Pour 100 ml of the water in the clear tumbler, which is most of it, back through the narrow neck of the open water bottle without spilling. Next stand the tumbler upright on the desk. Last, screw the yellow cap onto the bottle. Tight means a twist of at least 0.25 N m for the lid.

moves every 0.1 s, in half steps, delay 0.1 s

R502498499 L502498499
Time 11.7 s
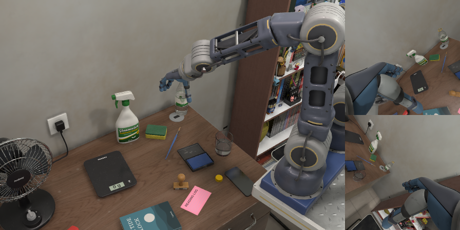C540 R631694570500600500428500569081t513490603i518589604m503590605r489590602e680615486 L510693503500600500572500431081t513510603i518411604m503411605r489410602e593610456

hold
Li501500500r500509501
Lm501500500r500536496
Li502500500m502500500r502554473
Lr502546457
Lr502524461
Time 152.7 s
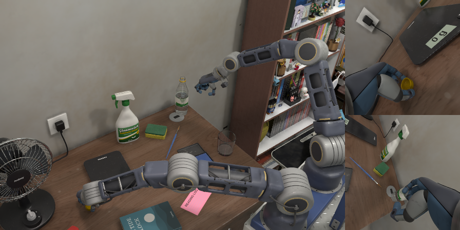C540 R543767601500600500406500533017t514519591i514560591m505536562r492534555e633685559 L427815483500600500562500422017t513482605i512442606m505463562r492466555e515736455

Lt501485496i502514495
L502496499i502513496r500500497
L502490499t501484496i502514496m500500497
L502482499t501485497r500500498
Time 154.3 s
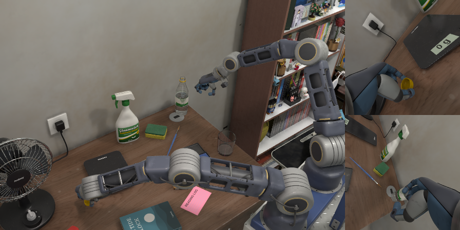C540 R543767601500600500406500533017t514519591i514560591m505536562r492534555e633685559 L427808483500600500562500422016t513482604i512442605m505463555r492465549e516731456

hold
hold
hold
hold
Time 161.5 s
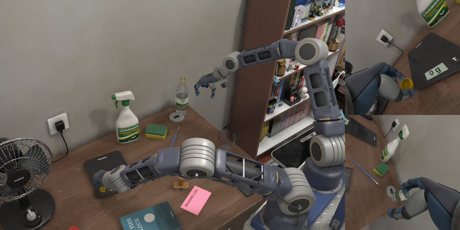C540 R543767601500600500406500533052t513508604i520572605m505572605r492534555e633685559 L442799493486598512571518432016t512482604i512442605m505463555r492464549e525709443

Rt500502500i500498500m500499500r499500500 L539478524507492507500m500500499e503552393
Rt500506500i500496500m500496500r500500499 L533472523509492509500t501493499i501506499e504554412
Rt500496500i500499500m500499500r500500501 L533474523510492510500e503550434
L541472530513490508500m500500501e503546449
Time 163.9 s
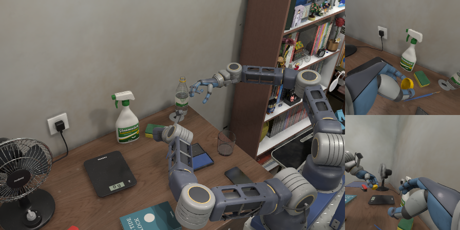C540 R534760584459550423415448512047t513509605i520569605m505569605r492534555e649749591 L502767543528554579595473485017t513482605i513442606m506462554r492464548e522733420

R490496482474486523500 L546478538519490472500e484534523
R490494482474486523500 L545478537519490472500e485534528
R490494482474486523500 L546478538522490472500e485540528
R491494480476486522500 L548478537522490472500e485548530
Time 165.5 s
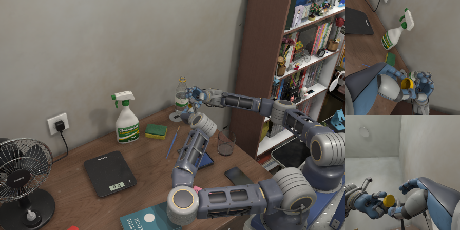C540 R528756575472495404438425522047t513509605i520569605m505569605r492534555e630778585 L526755564527505596574435482017t513482605i513442606m506462554r492464548e515754437

hold
hold
hold
hold
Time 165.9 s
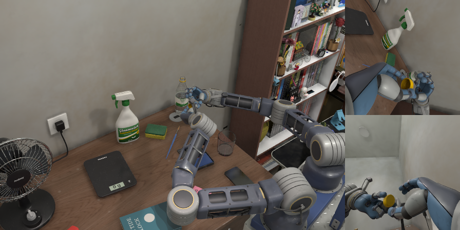C540 R528756575472495404438425522047t513509605i520569605m505569605r492534555e630778585 L526755564527505596574435482017t513482605i513442606m506462554r492464548e515754437

hold
hold
hold
hold
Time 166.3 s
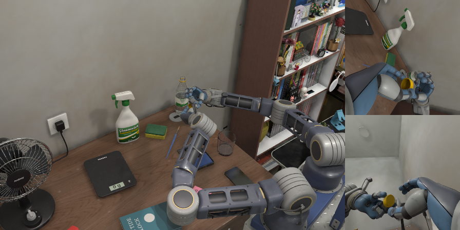C540 R528756575472495404438425522047t513509605i520569605m505569605r492534555e630778585 L526755564527505596574435482017t513482605i513442606m506462554r492464548e515754437

hold
hold
hold
hold
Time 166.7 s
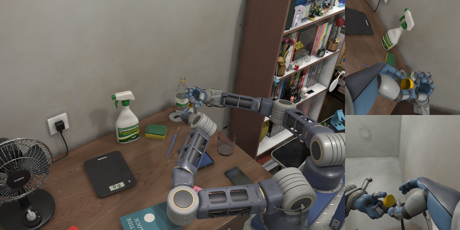C540 R528756575472495404438425522047t513509605i520569605m505569605r492534555e630778585 L526755564527505596574435482017t513482605i513442606m506462554r492464548e515754437

hold
hold
hold
hold
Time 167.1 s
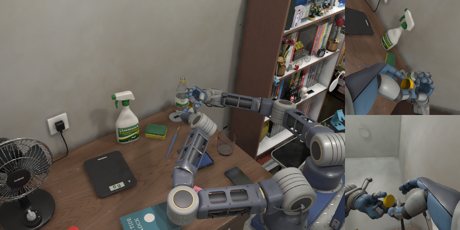C540 R528756575472495404438425522047t513509605i520569605m505569605r492534555e630778585 L526755564527505596574435482017t513482605i513442606m506462554r492464548e515754437

hold
hold
hold
hold
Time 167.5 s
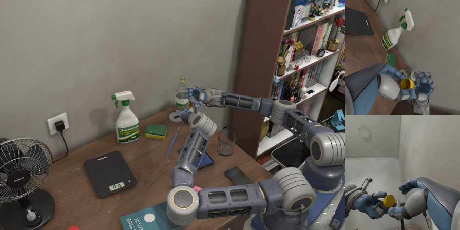C540 R528756575472495404438425522047t513509605i520569605m505569605r492534555e630778585 L526755564527505596574435482017t513482605i513442606m506462554r492464548e515754437

hold
hold
hold
hold
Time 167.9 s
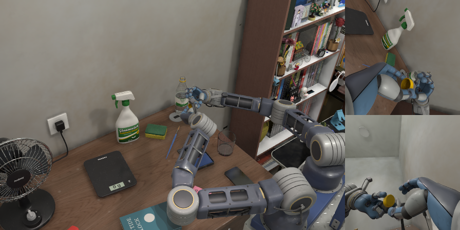C540 R528756575472495404438425522047t513509605i520569605m505569605r492534555e630778585 L526755564527505596574435482017t513482605i513442606m506462554r492464548e515754437

hold
hold
hold
hold
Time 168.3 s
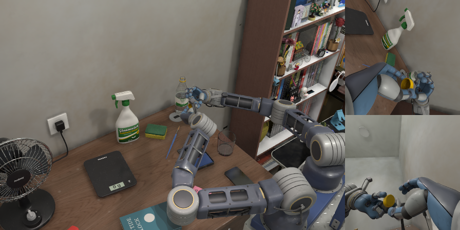C540 R528756575472495404438425522047t513509605i520569605m505569605r492534555e630778585 L526755564527505596574435482017t513482605i513442606m506462554r492464548e515754437

hold
hold
hold
hold
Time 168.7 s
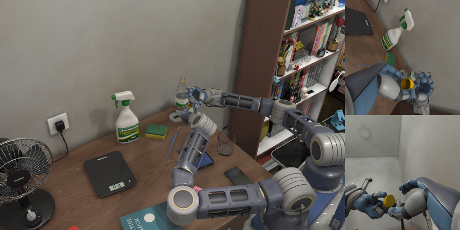C540 R528756575472495404438425522047t513509605i520569605m505569605r492534555e630778585 L526755564527505596574435482017t513482605i513442606m506462554r492464548e515754437

hold
hold
hold
hold
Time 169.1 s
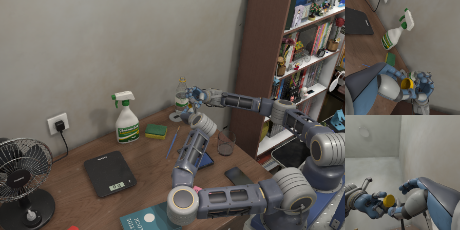C540 R528756575472495404438425522047t513509605i520569605m505569605r492534555e630778585 L526755564527505596574435482017t513482605i513442606m506462554r492464548e515754437

hold
hold
hold
hold
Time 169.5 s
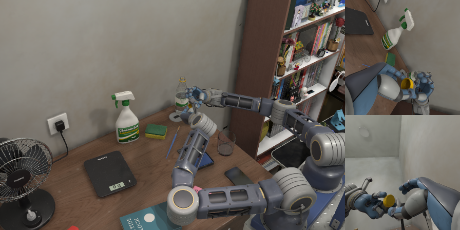C540 R528756575472495404438425522047t513509605i520569605m505569605r492534555e630778585 L526755564527505596574435482017t513482605i513442606m506462554r492464548e515754437

hold
hold
hold
hold
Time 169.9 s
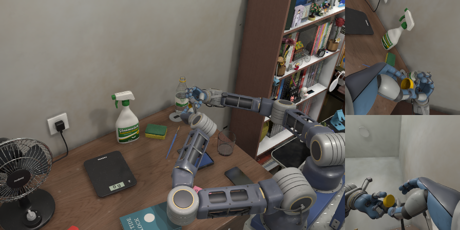C540 R528756575472495404438425522047t513509605i520569605m505569605r492534555e630778585 L526755564527505596574435482017t513482605i513442606m506462554r492464548e515754437

hold
hold
hold
hold
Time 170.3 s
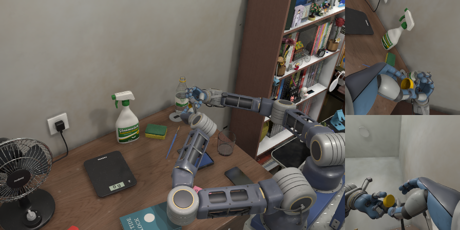C540 R528756575472495404438425522047t513509605i520569605m505569605r492534555e630778585 L526755564527505596574435482017t513482605i513442606m506462554r492464548e515754437

hold
hold
hold
hold
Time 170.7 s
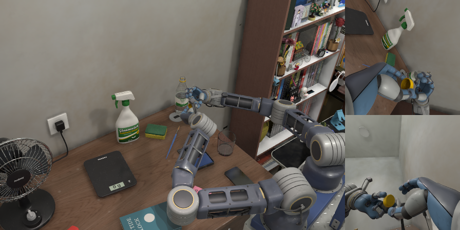C540 R528756575472495404438425522047t513509605i520569605m505569605r492534555e630778585 L526755564527505596574435482017t513482605i513442606m506462554r492464548e515754437

hold
hold
hold
hold
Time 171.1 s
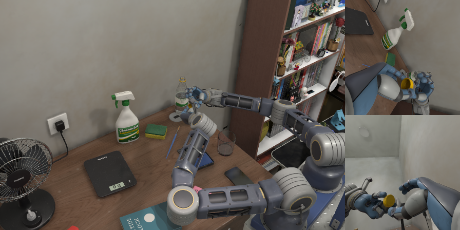C540 R528756575472495404438425522047t513509605i520569605m505569605r492534555e630778585 L526755564527505596574435482017t513482605i513442606m506462554r492464548e515754437

hold
hold
hold
hold
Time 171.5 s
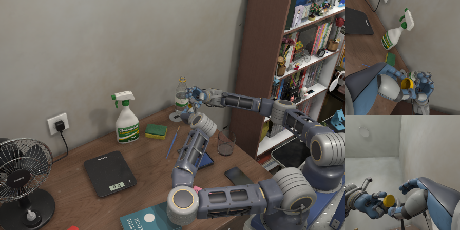C540 R528756575472495404438425522047t513509605i520569605m505569605r492534555e630778585 L526755564527505596574435482017t513482605i513442606m506462554r492464548e515754437

hold
hold
hold
hold
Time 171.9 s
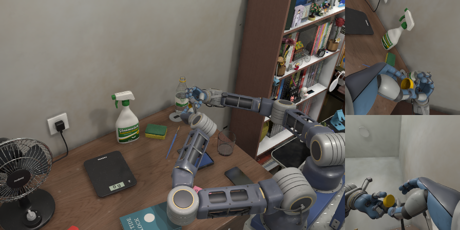C540 R528756575472495404438425522047t513509605i520569605m505569605r492534555e630778585 L526755564527505596574435482017t513482605i513442606m506462554r492464548e515754437

hold
hold
hold
hold
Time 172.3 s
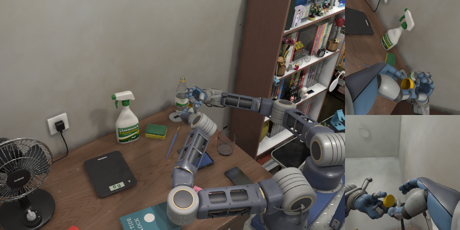C540 R528756575472495404438425522047t513509605i520569605m505569605r492534555e630778585 L526755564527505596574435482017t513482605i513442606m506462554r492464548e515754437

hold
R500498497
R501496492
R502496486
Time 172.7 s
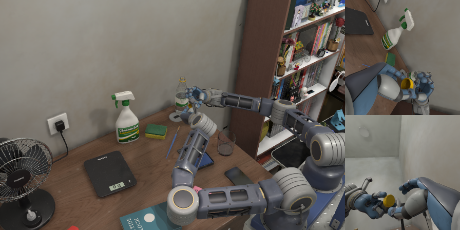C540 R528756575472495404438425522047t513509605i520569605m505569605r492534555e630778585 L526755564527505596574435482017t513482605i513442606m506462554r492464548e515754437

R501496480e503492505
R500494476e505488507
R499494474e503490505
R497496478e500494503
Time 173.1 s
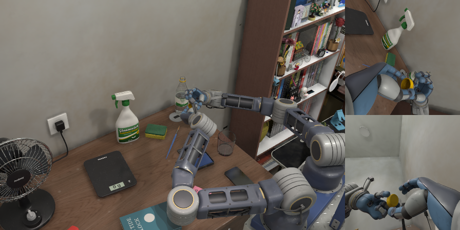C540 R528755571473495404438425522047t513509605i520569605m505569605r492534555e632777585 L526755564527505596574435482017t513482605i513442606m506462554r492464548e515754437

R497498482e498496501
R498498487
hold
hold
